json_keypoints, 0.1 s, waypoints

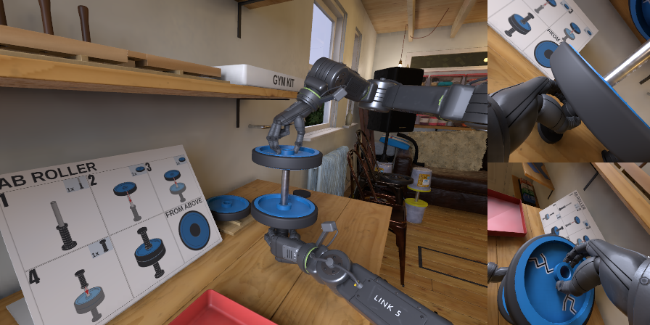R 498 -203 1100, 0 0 -100, 95 33 0, 31, tips 13 17 104, 21 61 105, 6 61 105, -8 35 48, -18 34 43. L 497 -202 881, 11 -99 -9, -99 -12 7, 25, tips 13 -20 104, 21 -56 105, 6 -58 105, -9 -36 47, -18 -35 43. Base. Camera 487 410 1208, 18 -96 -23, -98 -19 2
{"right": {"points": [498.4, -202.9, 1220.3, 474.2, -211.4, 1100.3, 522.6, -194.7, 1100.3], "thumb": [12.6, 16.8, 104.4], "index": [20.8, 60.6, 105.0], "middle": [5.6, 60.6, 104.8], "ring": [-8.3, 34.7, 47.6], "little": [-18.2, 34.4, 43.3]}, "left": {"points": [484.1, -83.2, 892.4, 475.2, -204.6, 882.8, 519.4, -199.3, 879.5], "thumb": [13.0, -19.7, 104.0], "index": [20.8, -56.0, 105.3], "middle": [6.4, -57.9, 105.1], "ring": [-8.9, -35.9, 47.1], "little": [-18.5, -35.5, 42.7]}, "base": [0.0, 0.0, 0.000]}

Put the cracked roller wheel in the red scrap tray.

{"right": {"points": [500.0, -187.3, 1220.3, 483.2, -193.3, 1100.3, 517.6, -181.5, 1100.4], "thumb": [14.6, 37.5, 98.4], "index": [19.1, 49.1, 102.1], "middle": [5.4, 51.1, 101.8], "ring": [-8.4, 34.8, 47.3], "little": [-17.9, 34.4, 43.3]}, "left": {"points": [483.1, -83.9, 892.6, 482.5, -204.2, 880.5, 512.1, -200.4, 878.5], "thumb": [13.8, -50.9, 91.1], "index": [17.7, -38.0, 98.4], "middle": [4.4, -42.8, 98.2], "ring": [-8.2, -35.3, 46.9], "little": [-18.2, -35.5, 42.6]}, "base": [0.1, 0.4, 0.000]}
